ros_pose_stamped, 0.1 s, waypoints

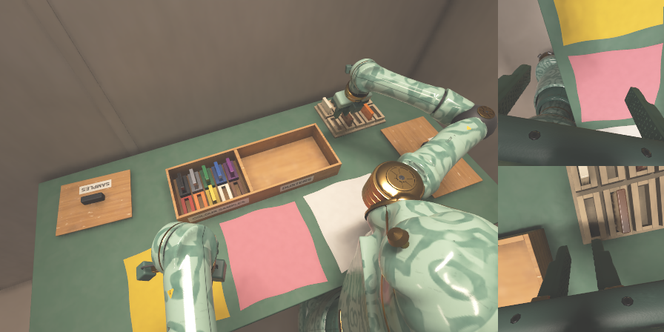R 129 -639 124, 10 -22 -97, -91 -42 0, 26. L 475 -32 256, 0 0 -100, 0 -100 0, 110. Base. Camera 356 78 870, 8 -54 -84, -99 -9 -4
right_pose: {position: {x: 0.1292, y: -0.6385, z: 0.1236}, orientation: {x: 0.837, y: -0.533, z: 0.101, w: 0.067}}
right_gripper: {position: 0.0257}
left_pose: {position: {x: 0.4746, y: -0.0316, z: 0.2558}, orientation: {x: -1.000, y: 0.000, z: 0.001, w: 0.000}}
left_gripper: {position: 0.1100}
base: {forward: 0.0000, left: 0.0000, turn_left: 0.000}

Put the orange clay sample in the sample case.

right_pose: {position: {x: 0.0921, y: -0.6659, z: 0.1241}, orientation: {x: 0.837, y: -0.531, z: 0.110, w: 0.070}}
left_pose: {position: {x: 0.4745, y: -0.0314, z: 0.2562}, orientation: {x: -1.000, y: 0.000, z: 0.000, w: 0.000}}
base: {forward: -0.0001, left: -0.0001, turn_left: -0.001}
